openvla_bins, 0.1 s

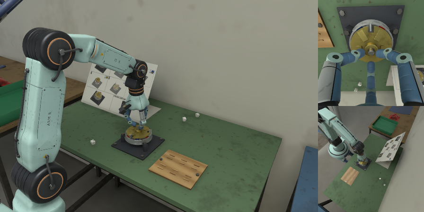R -85 74 1103, 3 85 52, -44 -46 77, 25, tips 0 -23 145, 17 10 145, -17 10 145. Base. Camera 1523, 2 -88 -47

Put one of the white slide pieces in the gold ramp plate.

133 123 130 139 135 123 46 128 130 127 125 126 127 132 126 127 128 128 128
